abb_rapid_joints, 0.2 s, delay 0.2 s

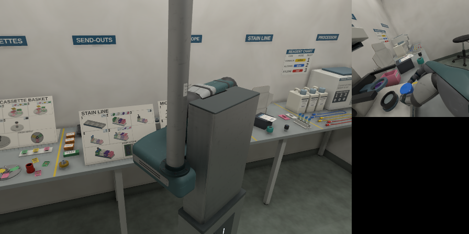R joints 79 86 71 -47 74, 235 -719 82, 70 -57 -43, -63 -77 0, 19, tips 15 22 125, 15 68 126, 7 44 65. Torso joints 756. Base. Camera -441 553 796, 64 -63 -43, -69 -72 3
MoveAbsJ [79.2,85.7,70.8,-46.7,73.9], vmax, fine, tool0;
g_MoveTo 18.8;
Set_thumb [15.2,22.1,124.6];
Set_index [14.8,67.6,125.5];
Set_middle [6.7,44.1,64.8];
Set_torso [756.0];
Set_base [0.0,0.0,0.0];

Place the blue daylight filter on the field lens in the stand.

MoveAbsJ [76.4,89.7,60.5,-40.5,74.0], vmax, fine, tool0;
g_MoveTo 4.4;
Set_thumb [16.2,29.2,123.5];
Set_index [16.3,60.4,124.4];
Set_middle [6.7,45.4,62.6];
Set_base [0.1,0.0,0.0];
